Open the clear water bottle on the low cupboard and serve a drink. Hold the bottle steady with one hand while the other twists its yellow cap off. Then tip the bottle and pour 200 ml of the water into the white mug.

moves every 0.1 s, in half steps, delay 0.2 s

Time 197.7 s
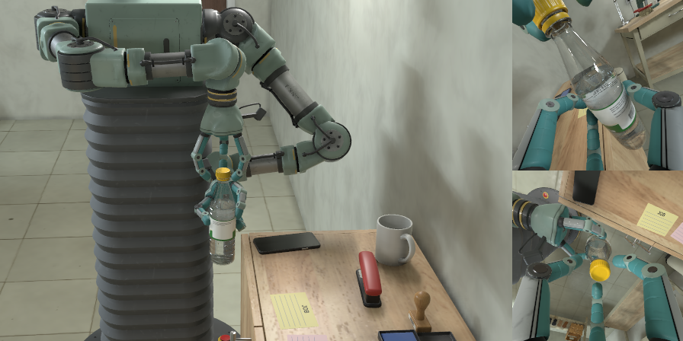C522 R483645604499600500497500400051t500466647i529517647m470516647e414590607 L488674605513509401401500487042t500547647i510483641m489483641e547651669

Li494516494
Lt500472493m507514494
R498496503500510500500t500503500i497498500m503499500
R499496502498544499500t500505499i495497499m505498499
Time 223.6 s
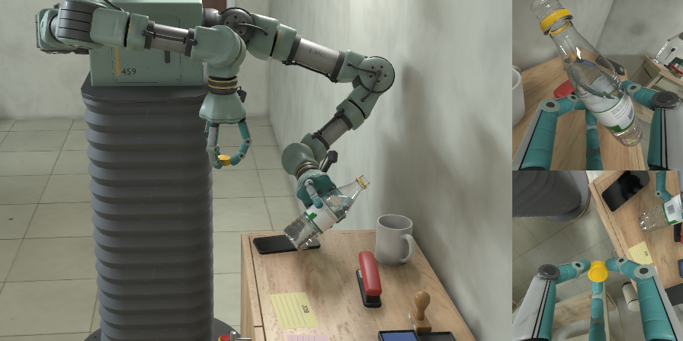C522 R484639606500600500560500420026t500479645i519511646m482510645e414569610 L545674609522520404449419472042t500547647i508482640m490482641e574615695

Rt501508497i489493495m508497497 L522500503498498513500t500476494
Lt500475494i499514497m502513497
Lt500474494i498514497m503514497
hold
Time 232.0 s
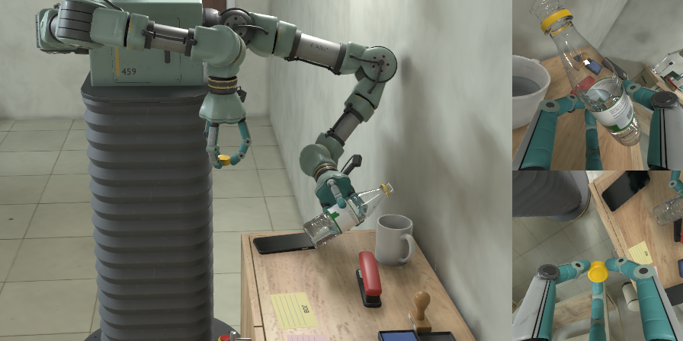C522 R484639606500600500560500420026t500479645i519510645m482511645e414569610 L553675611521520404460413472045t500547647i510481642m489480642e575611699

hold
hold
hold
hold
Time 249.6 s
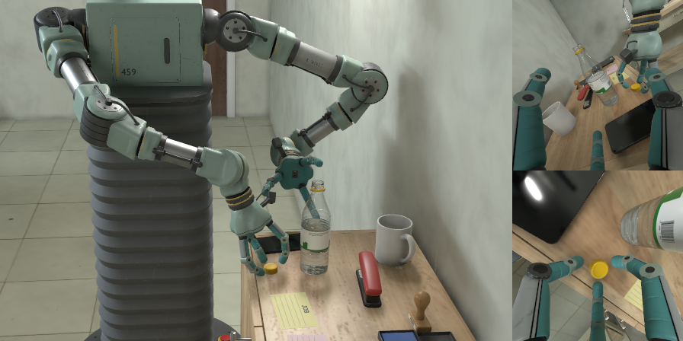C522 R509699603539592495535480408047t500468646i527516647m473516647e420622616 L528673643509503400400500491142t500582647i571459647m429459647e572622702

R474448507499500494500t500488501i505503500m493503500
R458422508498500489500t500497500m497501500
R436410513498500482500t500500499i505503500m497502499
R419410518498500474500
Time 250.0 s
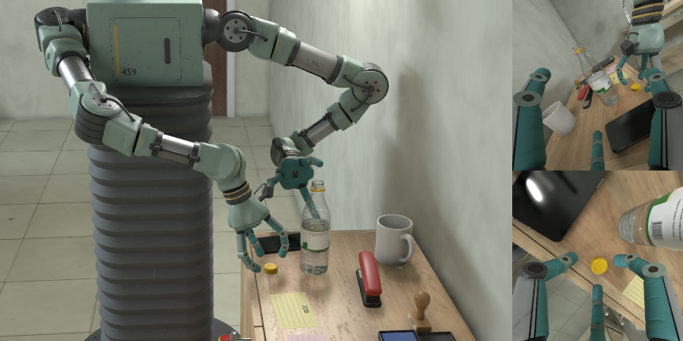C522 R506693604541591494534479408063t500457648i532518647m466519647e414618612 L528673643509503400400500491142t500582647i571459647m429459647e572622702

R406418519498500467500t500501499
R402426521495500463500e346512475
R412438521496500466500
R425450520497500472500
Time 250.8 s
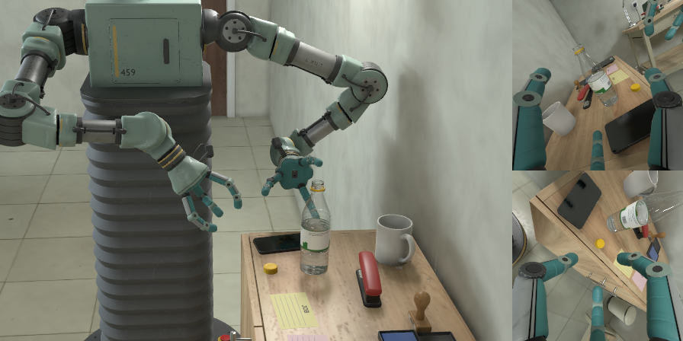C522 R481671609567573491525466409067t500459646i535520647m464521646e374618604 L528673643509503400400500491142t500582647i571459647m429459647e572622702

R496496502500500500500
hold
hold
hold
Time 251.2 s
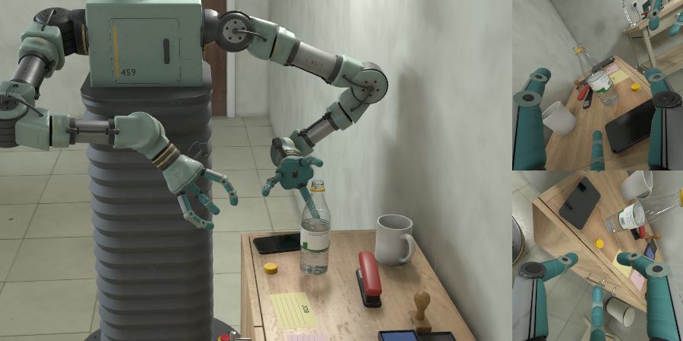C522 R481671609568573491525466409067t500459646i535520647m464521646e372618605 L528673643509503400400500491142t500582647i571459647m429459647e572622702

hold
hold
hold
hold
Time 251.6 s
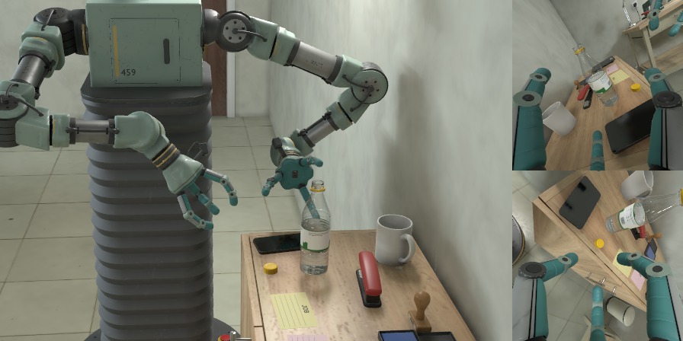C522 R481671609568573491525466409067t500459646i535520647m464521646e372618605 L528673643509503400400500491142t500582647i571459647m429459647e572622702

hold
hold
hold
hold
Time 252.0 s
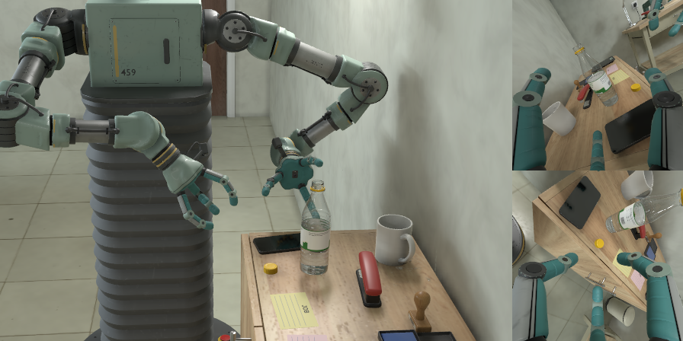C522 R481671609568573491525466409067t500459646i535520647m464521646e372618605 L528673643509503400400500491142t500582647i571459647m429459647e572622702

hold
hold
hold
hold
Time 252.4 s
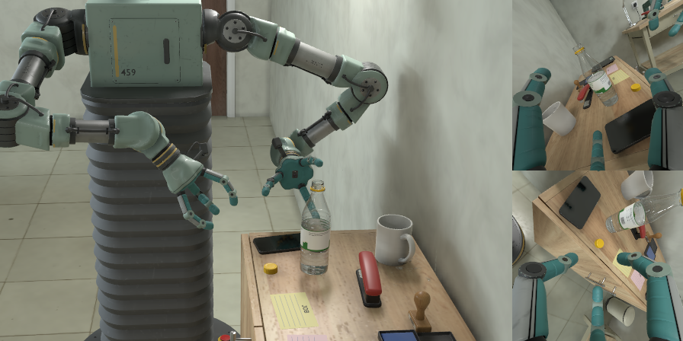C522 R481671609568573491525466409067t500459646i535520647m464521646e372618605 L528673643509503400400500491142t500582647i571459647m429459647e572622702

hold
hold
hold
hold
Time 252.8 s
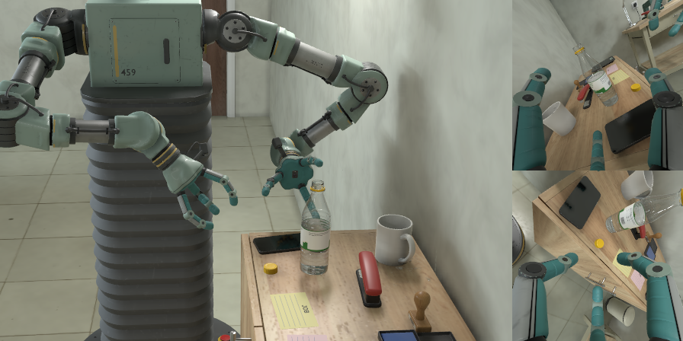C522 R481671609568573491525466409067t500459646i535520647m464521646e372618605 L528673643509503400400500491142t500582647i571459647m429459647e572622702

done
